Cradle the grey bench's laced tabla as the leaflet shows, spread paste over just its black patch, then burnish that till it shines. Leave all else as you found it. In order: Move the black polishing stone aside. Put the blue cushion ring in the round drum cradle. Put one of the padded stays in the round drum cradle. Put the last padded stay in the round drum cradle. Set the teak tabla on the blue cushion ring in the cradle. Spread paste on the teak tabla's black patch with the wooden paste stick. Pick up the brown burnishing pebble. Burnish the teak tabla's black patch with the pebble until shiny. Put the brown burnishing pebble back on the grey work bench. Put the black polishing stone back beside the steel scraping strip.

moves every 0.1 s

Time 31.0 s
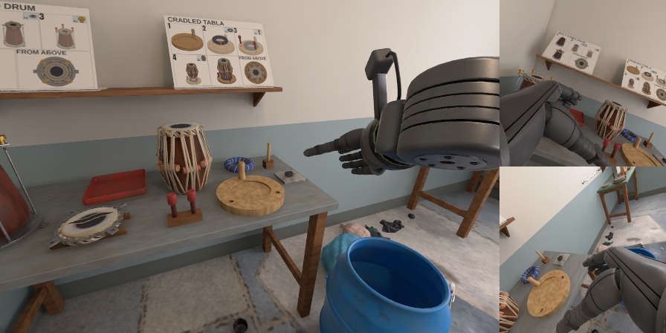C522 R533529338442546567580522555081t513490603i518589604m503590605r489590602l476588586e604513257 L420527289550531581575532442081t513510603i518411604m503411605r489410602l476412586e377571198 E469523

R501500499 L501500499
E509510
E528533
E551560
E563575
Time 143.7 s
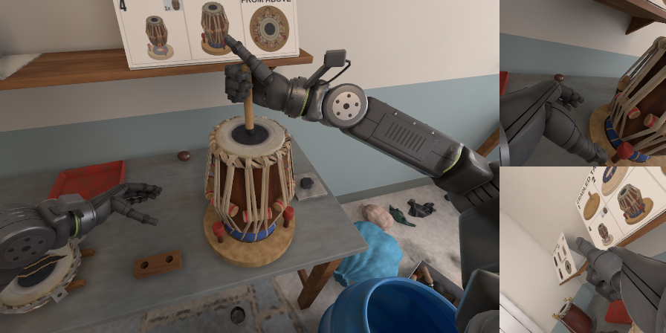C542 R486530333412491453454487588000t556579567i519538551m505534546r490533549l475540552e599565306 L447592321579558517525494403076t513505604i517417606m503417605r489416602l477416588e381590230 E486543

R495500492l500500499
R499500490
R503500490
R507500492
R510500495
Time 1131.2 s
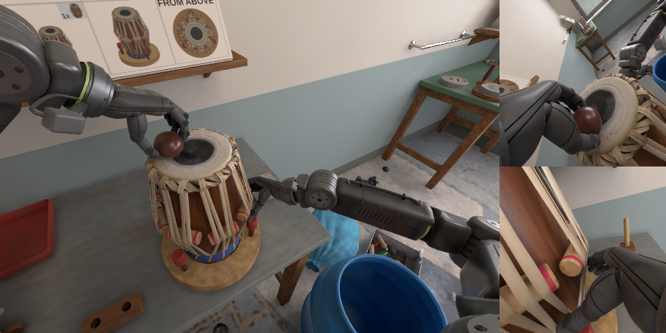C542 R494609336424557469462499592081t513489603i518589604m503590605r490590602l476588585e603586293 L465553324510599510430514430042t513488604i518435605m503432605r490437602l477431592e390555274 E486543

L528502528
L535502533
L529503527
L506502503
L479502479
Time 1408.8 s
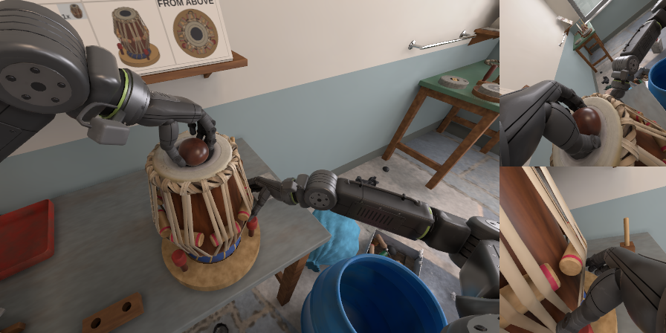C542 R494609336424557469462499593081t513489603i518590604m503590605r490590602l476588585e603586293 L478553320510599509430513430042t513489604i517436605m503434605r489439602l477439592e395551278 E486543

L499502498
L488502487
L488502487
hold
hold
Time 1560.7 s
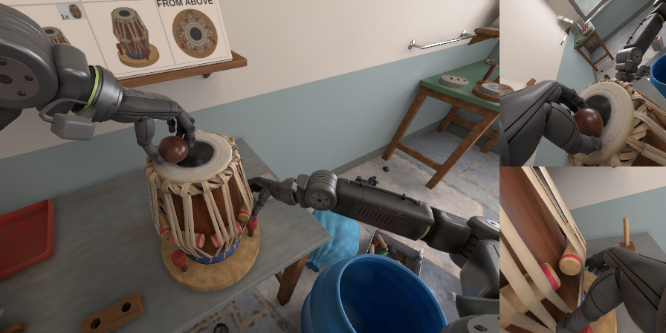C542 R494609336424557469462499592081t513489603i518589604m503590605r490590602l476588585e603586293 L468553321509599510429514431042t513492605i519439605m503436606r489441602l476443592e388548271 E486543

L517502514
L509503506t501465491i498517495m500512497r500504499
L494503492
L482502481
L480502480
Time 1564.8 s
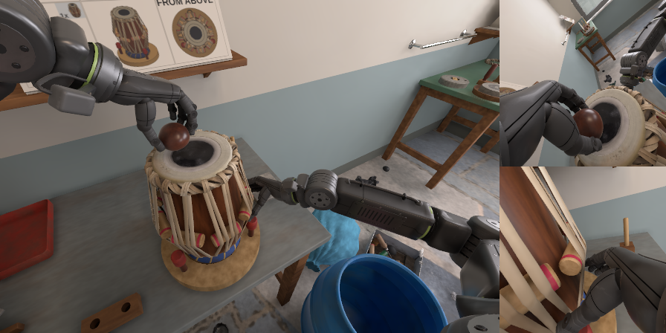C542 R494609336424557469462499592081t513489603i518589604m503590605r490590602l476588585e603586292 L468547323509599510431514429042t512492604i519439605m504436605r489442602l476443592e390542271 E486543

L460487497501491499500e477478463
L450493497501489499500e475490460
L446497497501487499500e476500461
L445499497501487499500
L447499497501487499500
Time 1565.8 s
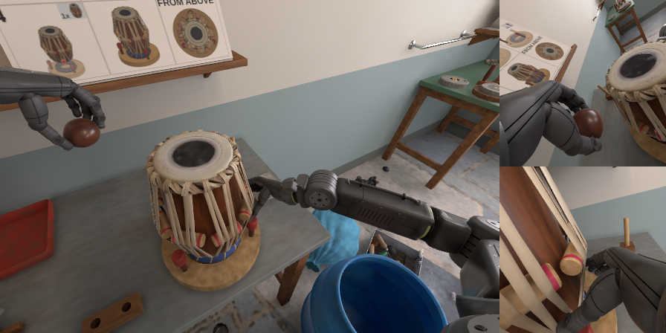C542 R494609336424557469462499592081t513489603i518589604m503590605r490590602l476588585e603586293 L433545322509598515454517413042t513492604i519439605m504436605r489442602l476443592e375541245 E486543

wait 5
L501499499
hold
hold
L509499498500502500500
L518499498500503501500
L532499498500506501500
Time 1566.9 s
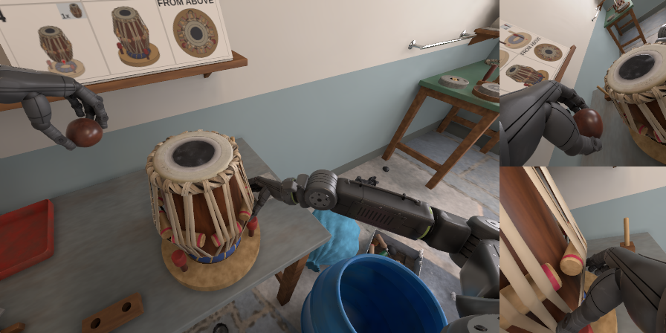C542 R494609336424557469462499592081t513489603i518589604m503590605r490590602l476588585e603586293 L436545322509599514452517414042t513492604i519439605m504436605r489442602l476443592e376540247 E486543

L543498498500508501500e511492524
L552498497500510500500e515490529
L556498497499511501500e518488532
L557498497499511501500e522488535
L557498497499511501500e525487535
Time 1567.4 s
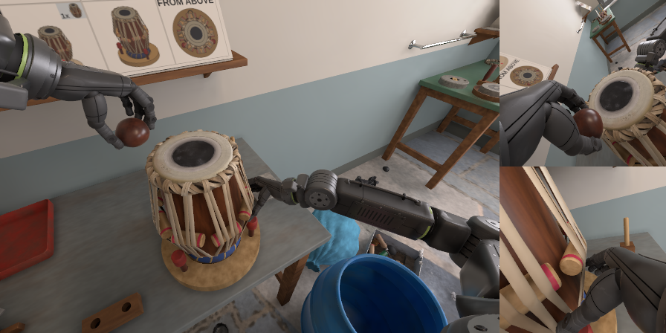C542 R494609336424557469462499592081t513489603i518589604m503590605r490590602l476588585e603586293 L457545322509599512441515421042t513492604i519439605m504436605r489442602l476443592e383536259 E486543

L555499497500511500500
L552500497500510500500
L541506497500508500500
L529513497500505500500
L515517498
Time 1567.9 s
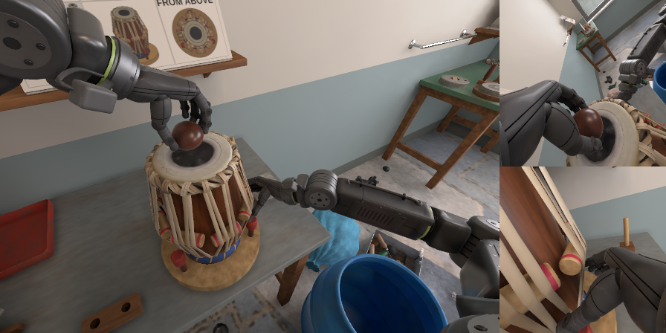C542 R494609336424557469462499592081t513489603i518589604m503590605r490590602l476588585e603586292 L477547321509599510431514429042t513492604i519439605m504436605r489442602l476443592e392533271 E486543

L506517498
L501514498
L499511498
hold
hold
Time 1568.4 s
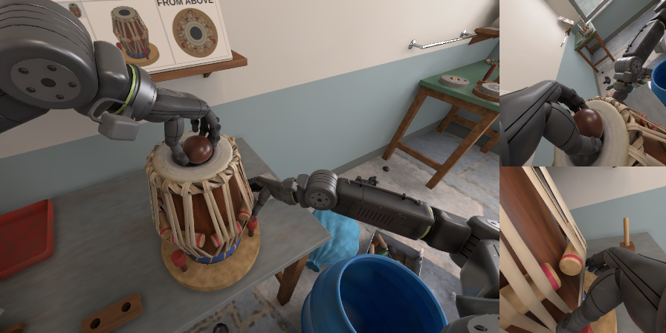C542 R494609336424557469462499592081t513489603i518589604m503590605r490590602l476588585e603586292 L479553321510599511430514430042t513492604i519439605m504436605r489442602l476443592e392536272 E486543

L500500499
hold
hold
Li498516496m500512496r501505499
L500500499t502473496i499512498m500509498r501504499
Lt500491499i500504499m500503499r500501500
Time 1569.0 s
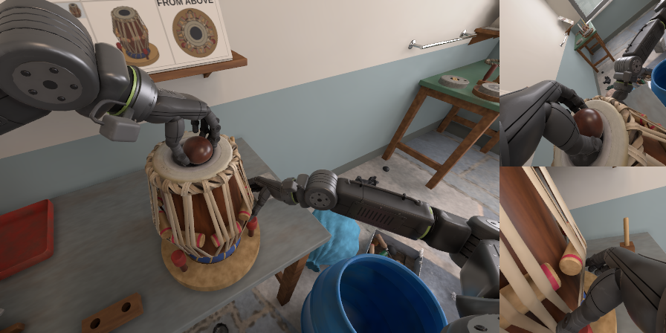C542 R494609336424557469462499592081t513489603i518589604m503590605r490590602l476588585e603586293 L479553321510599511430514430042t513492604i518439605m503436605r489442602l476443592e392536272 E486543

Lt499501500i501500500m500499500r500499500l500499500
Lt499501500i500499500r500498500l500498500
Lt500502500i500498500m500498500r500498500l500497500
Lt500501500i500498500m500498500r500497500l500497500
Lt500504500i500493500m500494500r500493500l500493500
Lt500504500i500490500m500492500r500486500l500485500
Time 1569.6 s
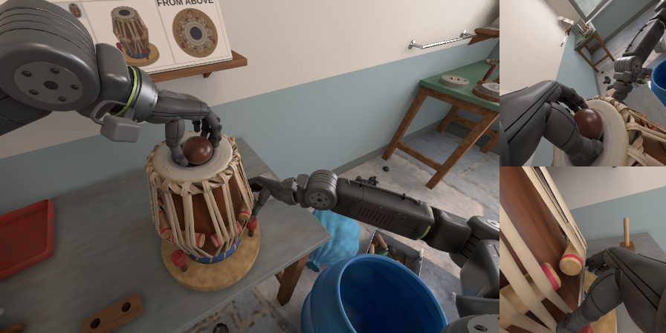C542 R494609336424557469462499592081t513489603i518589604m503590605r490590602l476588585e603586293 L479553321510599510430514430050t513496604i519435605m503433606r489438602l476439592e392536272 E486543

Lt500501500i499491500l500485499
Lt500499500
Lt500498500
Lt500498500
hold
Ll501500500
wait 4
L499500499
hold
hold
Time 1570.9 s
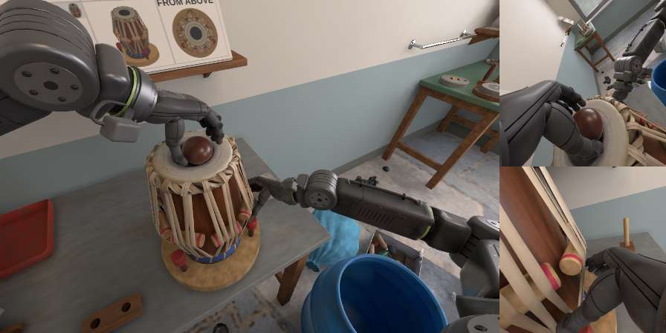C542 R494609336424557469462499592081t513489603i518589604m503590605r490590602l476588585e603586293 L478553321510599510430514430057t513496604i518426605m503426605r489426602l477424591e392536272 E486543

L497499497500501500500t500498500i500501500m500501500r500501500l500501501
L495498496499501500500
Lt500499500
hold
hold
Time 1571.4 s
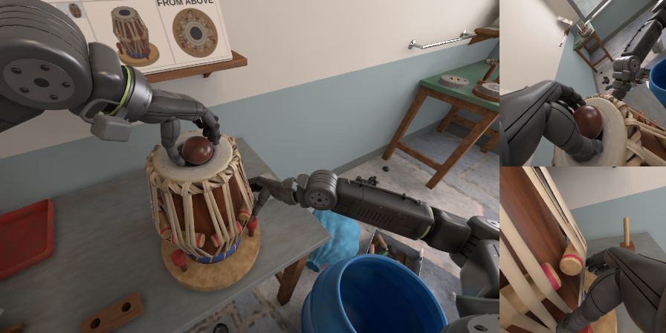C542 R494609336424557469462499592081t513489603i518589604m503590605r490590602l476588585e603586293 L477553320510599510429514430055t513495604i518427605m503427606r489427602l477425592e391536272 E486543

hold
Lt500494500i500505500m500505500r500505500l500504500
hold
Li500505500m500505500r500505500l500504500
Lt500495500i500505500m500500499r500505500l500504500
Lt499500500i500501500m500501500r500505500l500505500
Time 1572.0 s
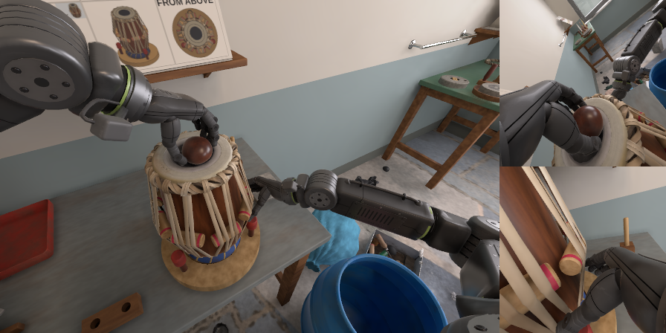C542 R494609336424557469462499592081t513489603i518589604m503590605r490590602l476588585e603586292 L477553320510599509429514430046t513490604i518432605m503431606r489432602l477430592e391536271 E486543

Lt500488499i500506499m500504499
Lt501476496i500512499m500508499
Lt503467491i499517497m500510498l500501500
Lm500510498
Lt503468490i499519496m500513497r500503500l500503500
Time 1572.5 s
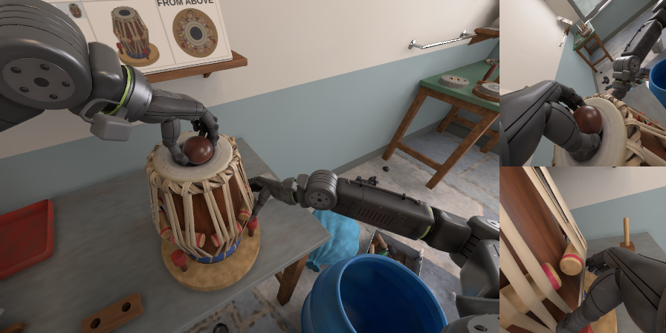C542 R494609336424557469462499592081t513489603i518589604m503590605r490590602l476588585e603586293 L477553320510599509429514430042t513486604i518432605m503431605r489436602l477435592e391536272 E486543

hold
Li500520496r501505499
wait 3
L500502498
L500502498501499500500
hold
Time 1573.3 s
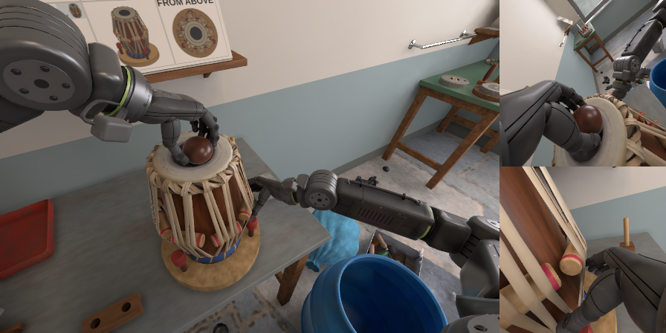C542 R494609336424557469462499592081t513489603i518589604m503590605r490590602l476588585e603586293 L477553320510599510430514430042t514487604i518432605m503431605r490438602l477437592e391536271 E486543

L494502494
L483502485
L485503487
L500502501t500469490m502513497
L516502515
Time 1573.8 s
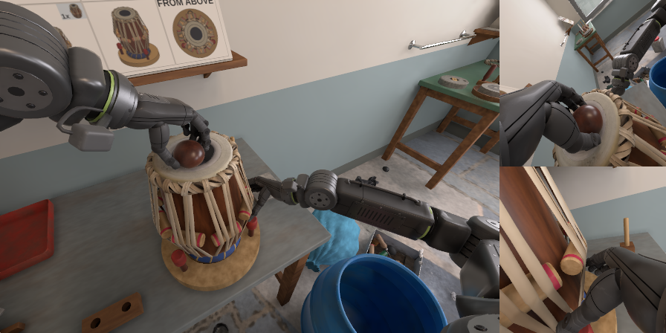C542 R494609336424557469462499592081t513489603i518590604m503590605r490590602l476588585e603586293 L475553319510599511430514430042t514487604i519433605m503431605r490438602l477437592e388537269 E486543

L522502521
L513502511
L494502493
L482502482
L482502482
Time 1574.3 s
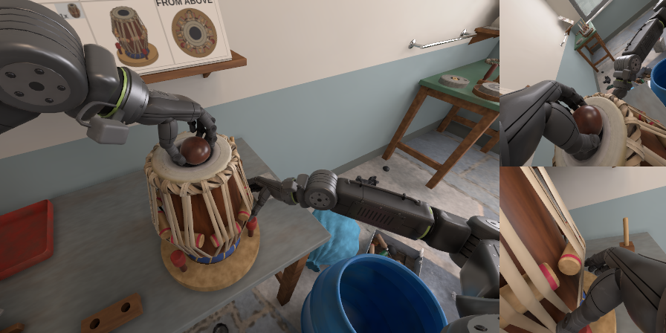C542 R494609336424557469462499592081t513489603i518589604m503590605r490590602l476588585e603586292 L475553319510599511430514430042t512487604i519433605m504431605r490437602l477437592e390537271 E486543

L495502494
L512502511t503467490i498519496m500512498r500503500
L518502517
L511502510
L496502495
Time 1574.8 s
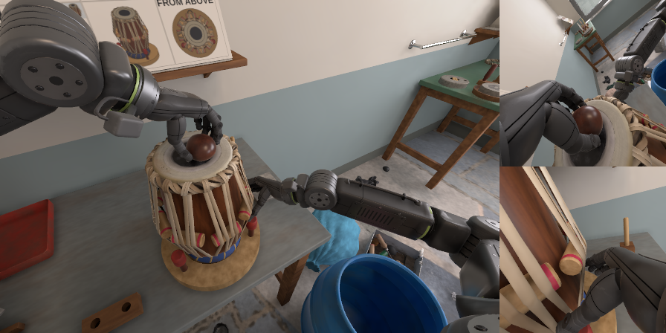C542 R494609336424557469462499593081t513489603i518590604m503590605r490590602l476588585e603586293 L479553322509599510430514430042t513488604i518433605m504432605r489438602l477437592e393537274 E486543

L481502480
L481502480
L494502493
L511503510
L524503523
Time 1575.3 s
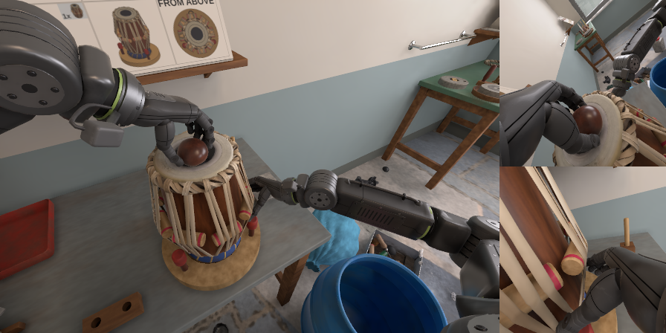C542 R494609336424557469462499593081t513489603i518590604m503590605r490590602l476588585e603586293 L477553320510599510430514430042t513487604i518433605m503431605r489438602l477437592e390538271 E486543

L519503517
L500502498
L483502482
L477503477
L486503487
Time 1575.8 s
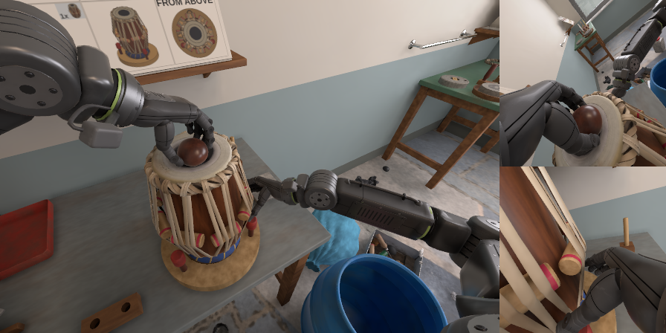C542 R494609336424557469462499592081t513489603i518589604m503590605r490590602l476588585e603586293 L476553319510599511430515430042t513487604i518433605m503431605r489437602l477437592e389538270 E486543

L505502505t504468490m501513497r500504499
L516502516
L517503515
L504503503
L487502486
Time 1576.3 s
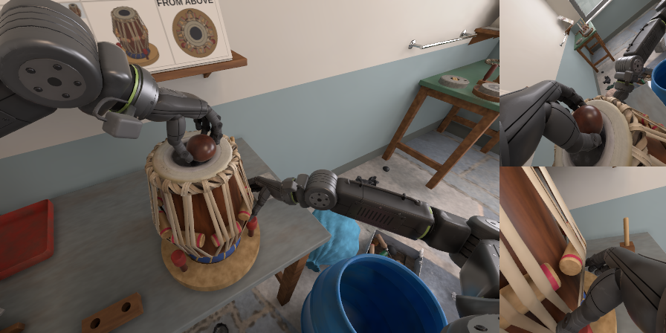C542 R494609336424557469462499592081t513489603i518589604m503590605r490590602l476588585e603586293 L478553322510599510430514430042t515487604i518433605m504432605r489439602l477437592e392538274 E486543

L482502481
L488503488
L503502503
L519502518t500468490
L519502518
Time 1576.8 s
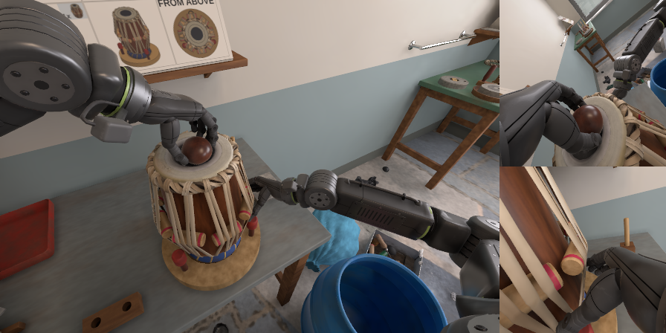C542 R494609336424557469462499593081t513489603i518590604m503590605r490590602l476588585e603586293 L478553322510599510430514430042t515487604i518433605m504432605r489439602l477437592e391539273 E486543

L506503504
L494502492
L491502489
L494502493
hold
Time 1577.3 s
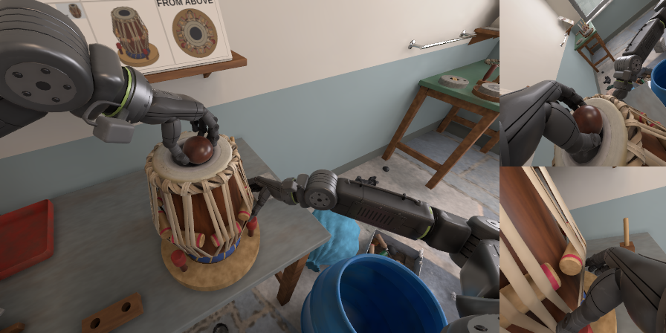C542 R494609336424557469462499592081t513489603i518589604m503590605r490590602l476588585e603586293 L477553321510599511430514430042t514487604i518433605m504431605r489438602l477437592e391539273 E486543

hold
hold
L492502493
L482502483499501500500
hold
L499503500
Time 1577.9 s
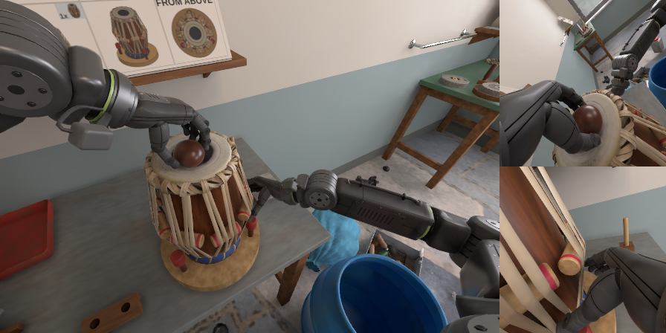C542 R494609336424557469462499592081t513489603i518589604m503590605r490590602l476588585e602586292 L474553318510599510430514430042t514487604i518433605m504431605r489438602l477437592e388540269 E486543

L516503515
L524503522
L515503513
L495503494
L483503482
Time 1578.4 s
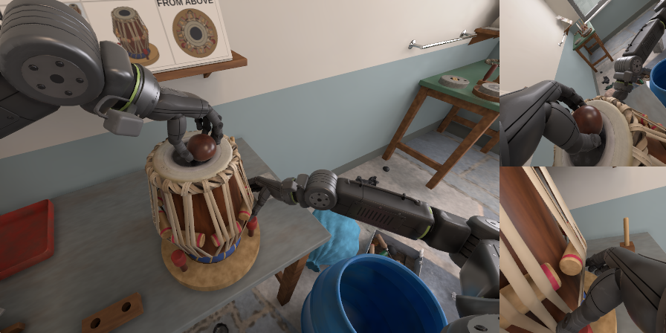C542 R494609336424557469462499592081t513489603i518590604m503590605r490590602l476588585e603586293 L479553322509599509429513430042t514487604i518433605m504432605r489439602l477437592e392539274 E486543

L482503481
L494502493
L510502510
L517503516
L512503511
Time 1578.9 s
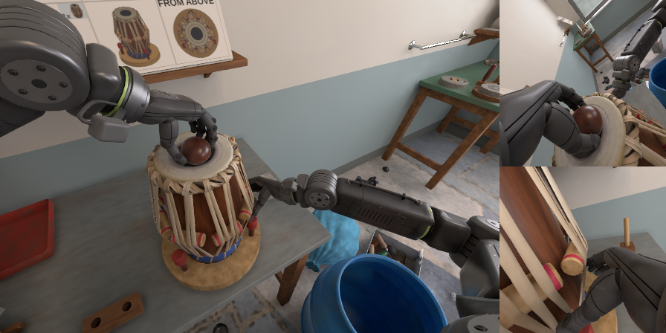C542 R494609336424557469462499593081t513489603i518590604m503590605r490590602l476588585e603586293 L478553321510599509429514430042t513487604i518433605m504432605r489439602l477437592e392540274 E486543

L498503497
L482503482
L481503481
L493503492
L510503509
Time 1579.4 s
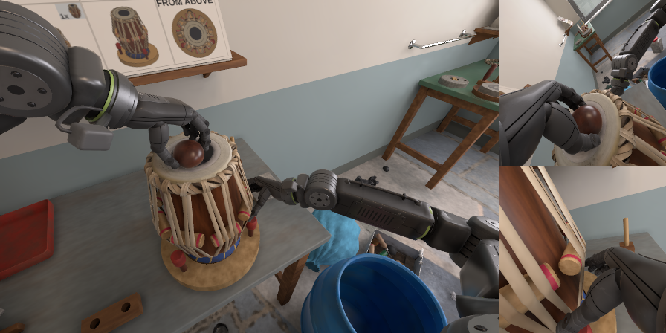C542 R494609336424557469462499592081t513489603i518589604m503590605r490590602l476588585e603586293 L474553318510599510430514430042t513487604i518433605m504431605r489438602l477437592e389541270 E486543

L523503522
hold
L501503500
L484503483
L476503475
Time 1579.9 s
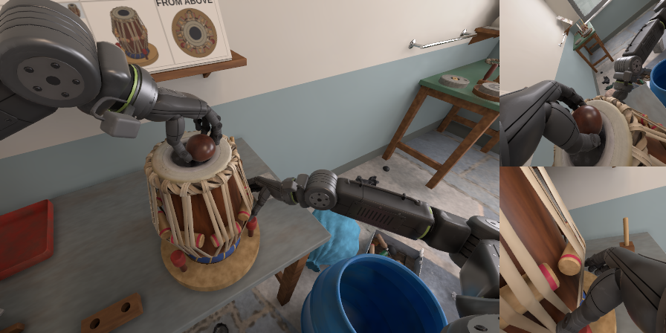C542 R494609336424557469462499592081t513489603i518589604m503590605r490590602l476588585e602586292 L477553321510599510430514430042t513487604i518433605m504431605r489438602l477437592e391540273 E486543

L485502485t501468490m500512498r502503500
L504502504
L517503516
L518503516
L506502504
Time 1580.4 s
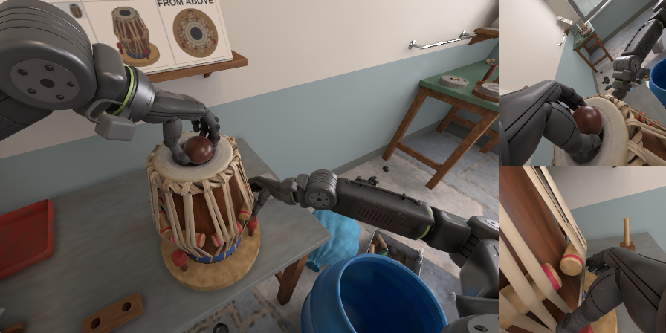C542 R494609336424557469462499593081t513489603i518589604m503590605r490590602l476588585e603586293 L478553322510599509430513430042t513487604i518433605m503431605r490438602l477437592e393541275 E486543

L488502486
L481502481
L487502487
L502502502
L518503517
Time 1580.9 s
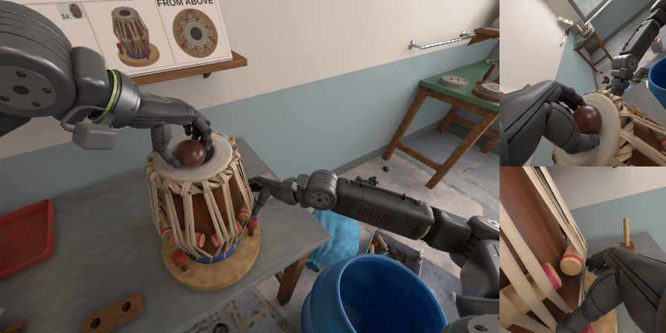C542 R494609336424557469462499592081t513489603i518589604m503590605r490590602l476588585e603586293 L475553318510599510430514430042t512487604i518433605m503431605r490437602l477437592e390541272 E486543

L518503517
L507503505
L489503488
L476503476
L481503480
